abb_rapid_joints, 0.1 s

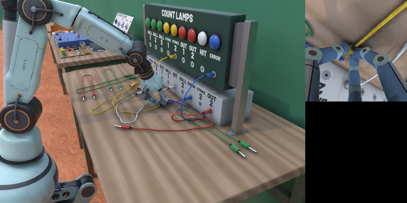R joints 14 1 111 23 34 -136, 515 -71 15, 41 7 -91, -27 96 -4, 4, tips 0 -21 145, 0 1 145, -8 0 148. Torso joints 18. Base. Camera 113 -923 473, 35 83 -43, 91 -41 -3
MoveAbsJ [13.8,0.8,110.9,23.3,33.8,-136.2], vmax, fine, tool0;
g_MoveTo 3.9;
Set_thumb [0.0,-20.8,145.0];
Set_index [0.5,1.0,145.0];
Set_middle [-7.9,0.1,147.7];
Set_torso [17.9];
Set_base [0.0,0.0,0.0];

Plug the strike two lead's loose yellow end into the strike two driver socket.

MoveAbsJ [14.6,-2.6,111.2,22.3,37.0,-135.3], vmax, fine, tool0;
g_MoveTo 48.2;
Set_thumb [0.0,10.7,125.0];
Set_index [-35.5,-20.0,103.0];
Set_middle [34.1,-19.9,101.7];
